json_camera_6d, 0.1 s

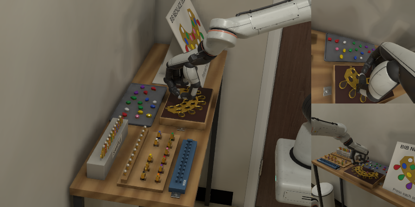R 82 -20 1712, -3 88 47, -70 -35 62, 0, tips 24 52 155, 26 79 157, 9 63 94, -14 59 84, -30 58 76. Base. Camera 1685, 4 -89 -46
{"arm": {"position": [0.082, -0.020, 1.712], "rotation": [-0.716, 0.308, -0.627, -0.698, -0.351, 0.624], "gripper": 0.000, "thumb": [0.024, 0.052, 0.155], "index": [0.026, 0.079, 0.157], "middle": [0.009, 0.063, 0.094], "ring": [-0.014, 0.059, 0.084], "little": [-0.030, 0.058, 0.076]}, "base": [0.000, 0.000, 0.000]}

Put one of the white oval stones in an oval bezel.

{"arm": {"position": [0.111, -0.019, 1.731], "rotation": [-0.525, 0.377, -0.763, -0.850, -0.266, 0.454], "gripper": 0.000, "thumb": [0.024, 0.056, 0.153], "index": [0.026, 0.075, 0.155], "middle": [0.009, 0.063, 0.094], "ring": [-0.014, 0.060, 0.083], "little": [-0.030, 0.058, 0.076]}, "base": [0.000, 0.000, 0.000]}
